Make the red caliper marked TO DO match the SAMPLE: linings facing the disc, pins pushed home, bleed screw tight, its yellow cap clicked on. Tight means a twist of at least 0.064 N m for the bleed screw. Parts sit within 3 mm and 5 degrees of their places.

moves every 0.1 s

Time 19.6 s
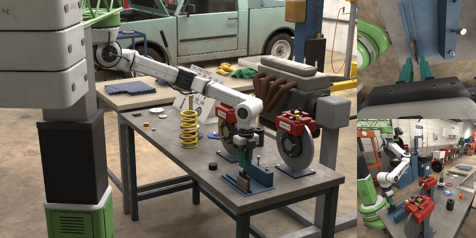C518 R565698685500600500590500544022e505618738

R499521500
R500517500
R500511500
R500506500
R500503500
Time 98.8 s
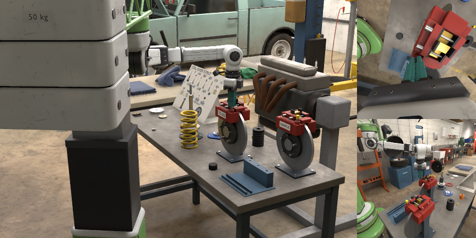C518 R559655756501600500557500582006e476596753

R500500500500559500500e500494501
R500500500500559500500
R500500500500559500500
R500500500500559500500e499494501
R500500500500559500500
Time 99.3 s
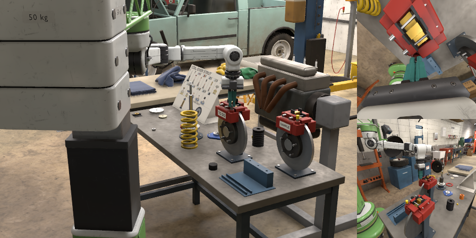C518 R559655756500600500599500486006e476593753

R500500500500559500500
R500500500500560500500e500497500
R500500500500556499510
R500499500500535499500
hold
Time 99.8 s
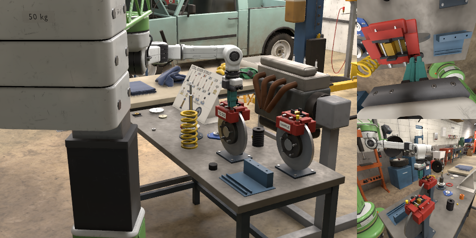C518 R559655756500600500546500411006e476592754

hold
R500499500500500500500
R500500500
R500500500500496500500
R499500501500476500500e501499500
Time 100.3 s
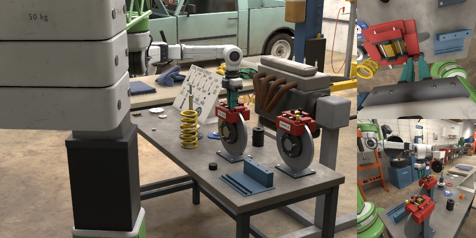C518 R559655756500600500546500411016e476592754

R499499502500455500500
R498500502500445500500e499502500
R498500501500443500500
R498499500500443500500
R498499500500443500500e498501501
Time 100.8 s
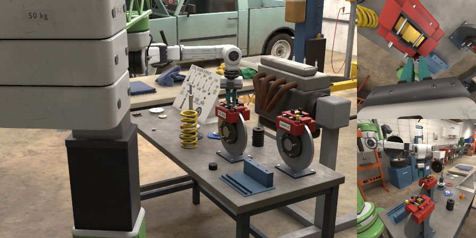C518 R558655757501600500599499487016e475594754

R497500500500443501500
R497499499500443501500
R498499498500443500500
R498500498500443500500e498505499
R499500498500443500500
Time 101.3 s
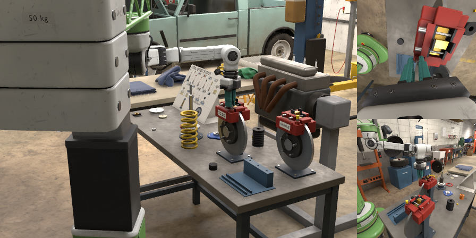C518 R557655756500600500560500580016e474596753

R500499498500443500500e500504499
R500500497500443500500
R500500497500444500500e502505499
R501500497500444500500
R502499497500443500500e502504499
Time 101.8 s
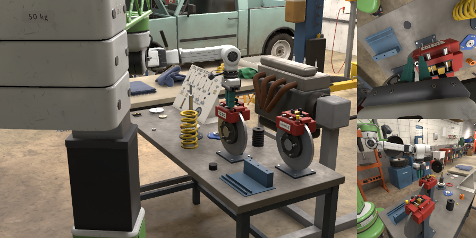C518 R557655755500600500460500592016e474599753

R502499497499443500500
R503499498499443500500
R503500499500443500500e504506498
R503500499500443501500
R503500500500443500500
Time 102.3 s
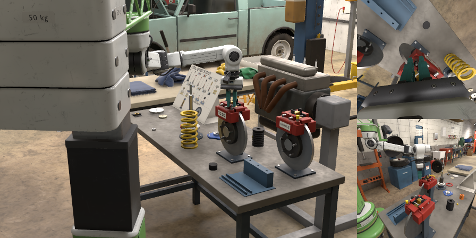C518 R558655754500600500401500510016e476603752

R503500501500443500500e504508497
R503499501500443500500
R503499501500443500500
R503500502500443500500e504507497
R502500502500447500500
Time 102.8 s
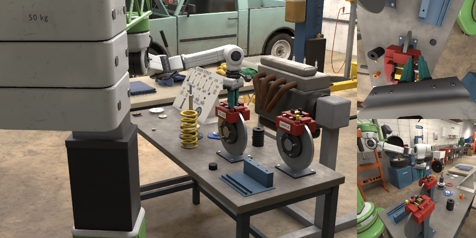C518 R560655755500600500443500418016e478607750

R501500501500467500500
R500500500500488500500
hold
hold
hold
R500500501500495500500
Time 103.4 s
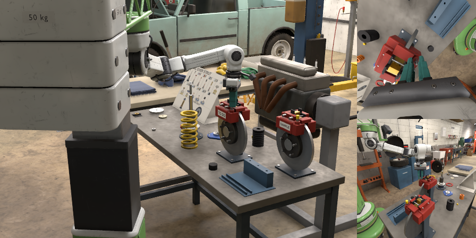C518 R560655755500600500469500405016e479609749

R500501501501491500500
R500504500501493500500
R500506500
R500505500
R500503500
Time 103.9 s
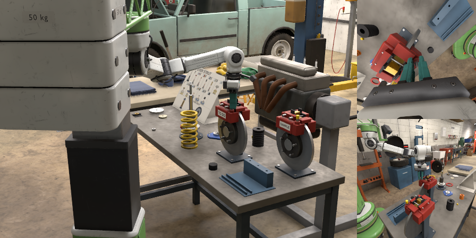C518 R560657756500600500478501403016e479610749

hold
hold
R500499500500500500484
hold
hold
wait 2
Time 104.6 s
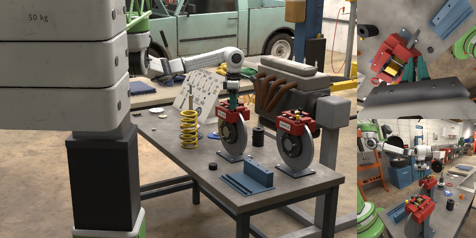C518 R560657756500600500478500403011e479610749

R500500500
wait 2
R500500499500521500500e499494502
R499500498500543500500
R499500498500552500500
R498500498500552500500e498491504
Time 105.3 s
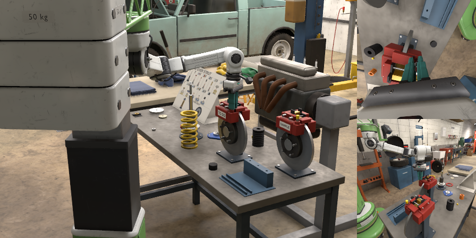C518 R560657755500600500433500425011e478608750

R498500498500552500500
R497500499500552501500
R497500499500552501500e498491503
R497500500500552500500
R497500500500552500500
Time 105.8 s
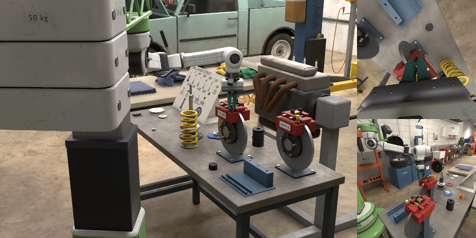C518 R559657754500600500401500512011e476604751

R497500501500552500500e498493502
R498500501500552500500
R498500502500550501500
R498500502500542500500e499493502
R499500501500534500500
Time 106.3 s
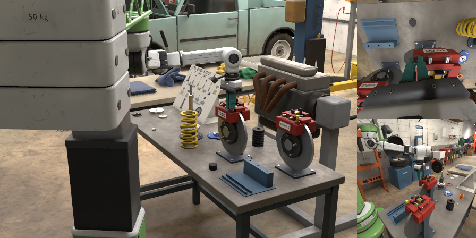C518 R558657755500600500448501586011e475601752

R499500501501529500500
R499500501501527500500
R500500501500518500500
hold
hold
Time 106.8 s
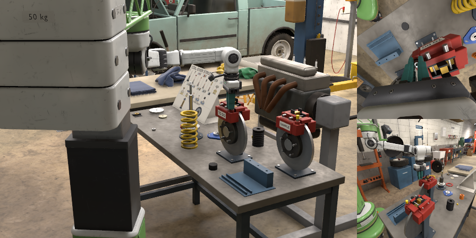C518 R557657756500600500482500598012e475600753

hold
R500499500500500500510
R500499500500500500505
hold
hold
R500500502
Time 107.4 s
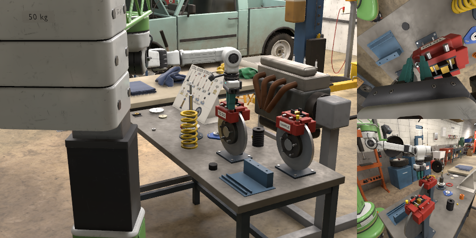C518 R557657755500600500483500598017e475600753

hold
hold
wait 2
R500488500
R500476500
R500468500e499479504
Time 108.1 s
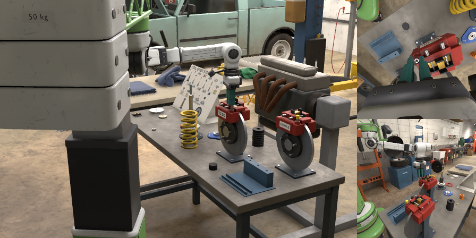C518 R557651756500600500482500598017e475597753

R500467500e502480503
R500472500e500484502
R500480499
R500489499
R500493499
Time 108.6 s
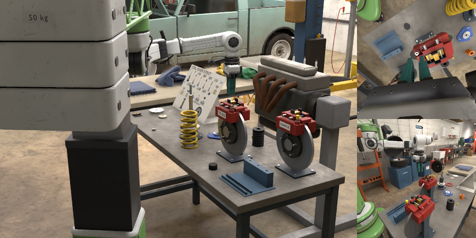C518 R557640755500600500482500598017e475590754

hold
hold
hold
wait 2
B502500500
B505499500
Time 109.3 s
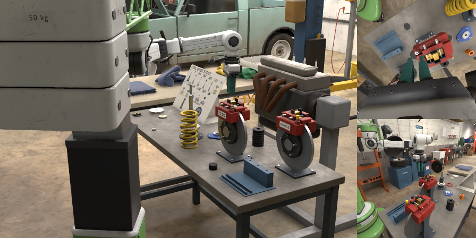C518 R557639756500600500483500598017e475589755

B508498500
B511498500
B515498500
B518497501
B521496501
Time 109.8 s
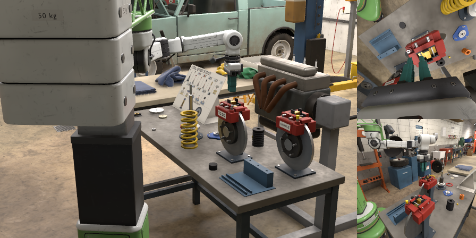C518 R559639764500600500482500598017e477589762

B524496500
B527496500
B529495500
B531495500
B533495501
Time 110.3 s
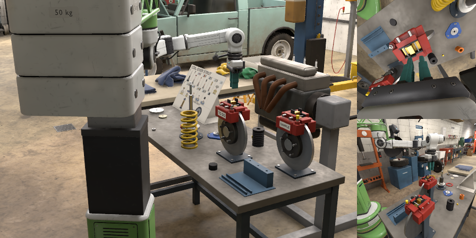C518 R564639780500600500482500598017e481589776

B535494501
B536494500
B537494500
B538493501
B538493501
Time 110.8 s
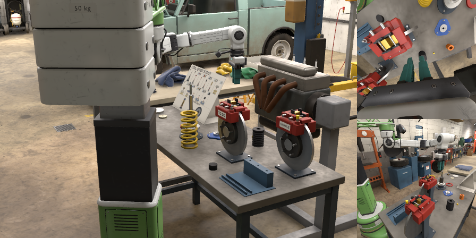C518 R568639798500600500482500598017e486589796

B538494501
B537494501
B537494500
B536494500
B535494501
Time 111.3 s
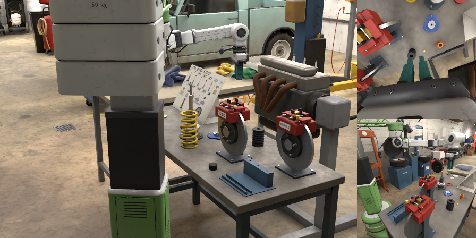C518 R574639821500600500482500598017e492589817

B533494501
B531495500
B529495500
B527495500
B524496500
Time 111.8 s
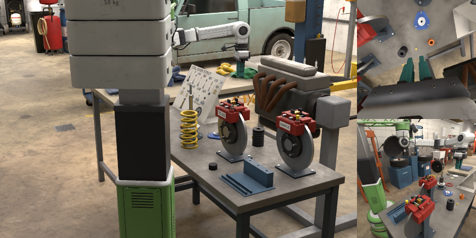C518 R579639837500600500482500598017e496589833

B521497501
B518497501
B515497500
B512498500
B509499500
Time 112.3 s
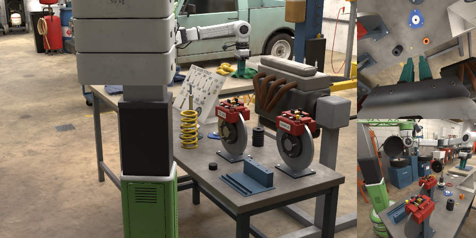C518 R581639845500600500482500598017e498589843

hold
hold
hold
hold
hold
hold
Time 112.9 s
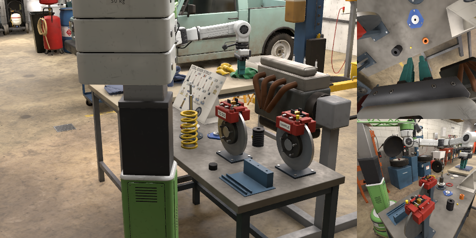C518 R581639846500600500482500598017e499589844

R499507493500500500511
R497516485500502500500
R496527474500507500500
R495536466500514500500
R500547465500521500500e501526495
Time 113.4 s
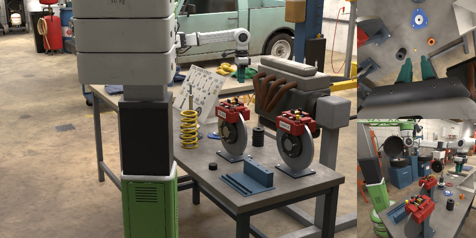C518 R579650835500600500492500600028e497597843

R506555471500527500500e508525493
R514559481500530500500e517526490
R521561492500531500500e522525488
R525561503500531500500e525523486
R526560510500530499500e529524483
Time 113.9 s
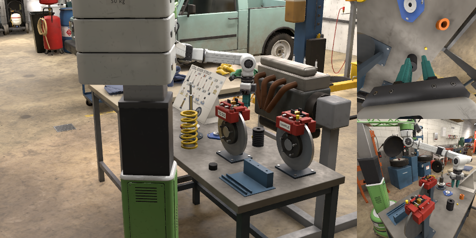C518 R587682828499600500545500589028e507610837

R524557513500528499500e528523481
R521554514500524499500e528521480
R515545512501516499500
R509535508501509499500
R504524505
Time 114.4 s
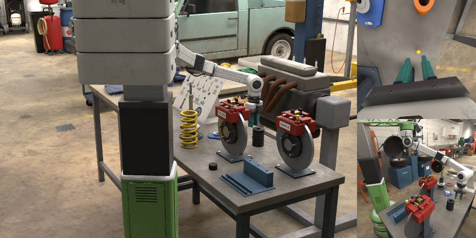C518 R597708833500600500575500566028e520621827

R502516503
R501509501500500500500
R500504500
R500501500
hold
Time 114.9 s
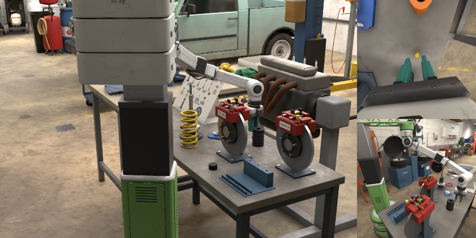C518 R597713834500600500575500566028e521623825

hold
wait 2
R500510500
R500520501
R500522500
R501517501
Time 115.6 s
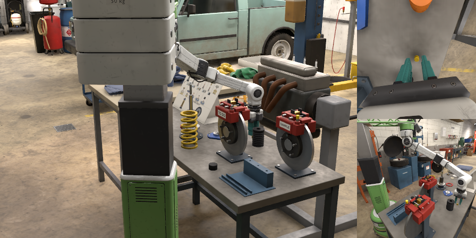C518 R597720834500600499575501566028e524626821

R501512500
R500506501
hold
hold
R500500499
hold
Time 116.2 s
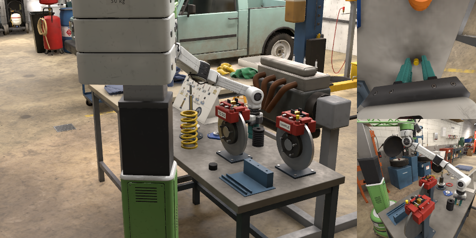C518 R597723834500600500575500566028e525628819

R500500500501500500472
hold
hold
hold
hold
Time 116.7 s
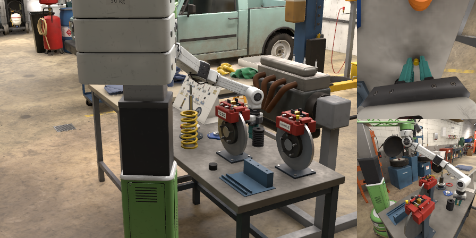C518 R597724834500600501575500566015e525628819

hold
hold
hold
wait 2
R500488499
R500474499e491487514
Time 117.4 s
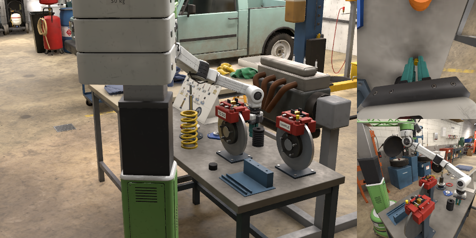C518 R597720834500600501575500566012e524627820

R501459497500501500500e489479520
R502448493499502500500e488475521
R503441486499504500500e490473519
R503438479499505501500e494471516
R503439471500507501500e497471513
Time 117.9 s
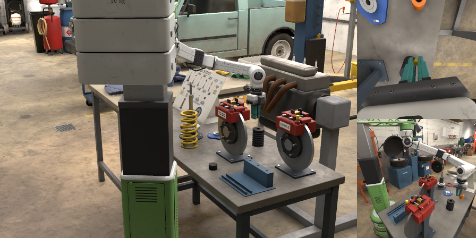C518 R599691827500600501579499561012e518614831

R502441465500509500500e499472511
R500444460499510500500e503474508
R498447456499510501500e505476505
R495451452499509501500e508478502
R492454450500509501500e508479501
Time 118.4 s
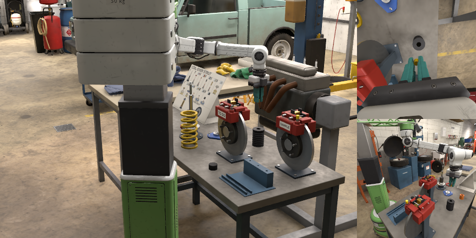C518 R597663804500600501589499546012e520600835

R487458448500510500500e509480500
R482461446499510500500e509483499
R475466446499510501500e509486498
R470470446499509501500e511488496
R464475447500509501500e511490496
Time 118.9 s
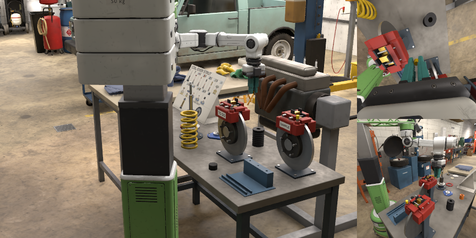C518 R584645777501600501595499530012e524591834

R459481449500509501500e511495495
R456489455499508501500e508499496
R456497461499506500500
R462506471
R471512481
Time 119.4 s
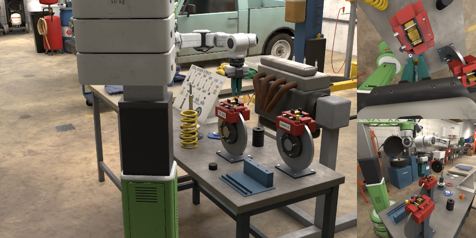C518 R562643757501600501598499520012e528591832

R483514490499501501500
R492513495
R497509498
R500505499
hold
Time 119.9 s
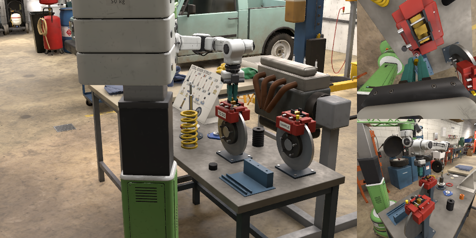C518 R559648755500600500598500519012e528596832

hold
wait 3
R499507501
R499514502
R499515501
R500512500
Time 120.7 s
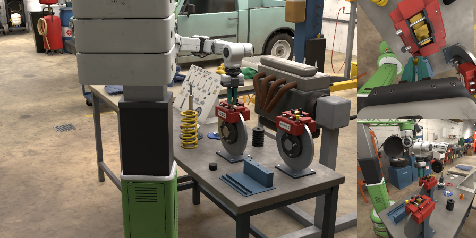C518 R559652756500600500598500519012e527599832

R500510500
R500509500
R500506500
R500505500
hold
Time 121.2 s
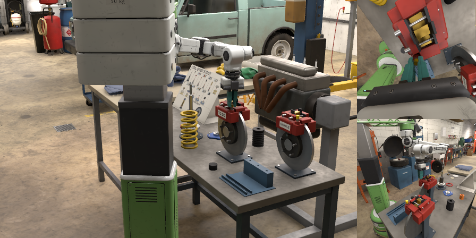C518 R559655756500600500598500519012e526600832

hold
hold
R500502500e501497499
R500499500
R500498500
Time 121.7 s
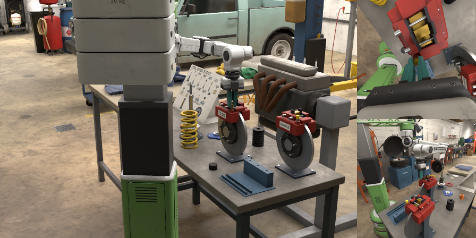C518 R559655756500600500598500519012e526599832

hold
hold
R500498500500500500510
hold
hold
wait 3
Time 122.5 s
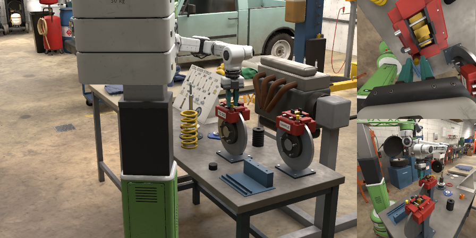C518 R559655756500600500598500519022e526599832

R500495499
R500485499
R500473500
R500463500
R500460500
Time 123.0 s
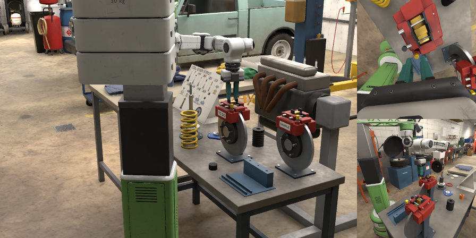C518 R559644756500600500598500519022e528593832

R500465499
R500473499e504478500
R500481500e502478500
R500487500e500480501
R500492500e500484501
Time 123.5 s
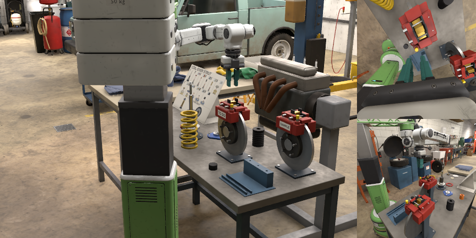C518 R559631756500600500598500519022e529582832

R500496500
hold
hold
hold
hold
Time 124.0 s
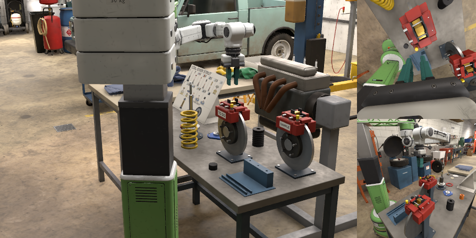C518 R559630756500600500598500519022e529580832

hold
hold
hold
hold
hold
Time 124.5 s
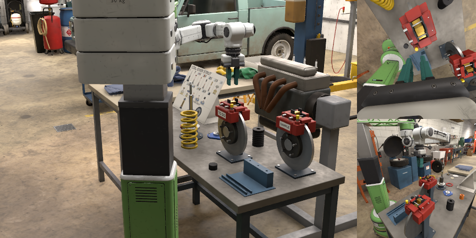C518 R559630756500600500598500519022e529580832

done
